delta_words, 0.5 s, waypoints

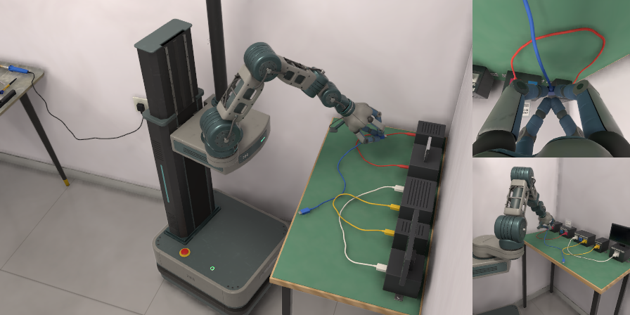R 434 1292 1523, 72 70 1, 48 -51 71, 10, tips 0 -20 156, 20 0 157, 0 9 152, -9 0 152. Camera 1401, -4 67 74, 100 6 0

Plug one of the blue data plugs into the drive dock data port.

R right 41 up 3 near 36 cw 21 close 10t500516492i473500484m500487491r513500491
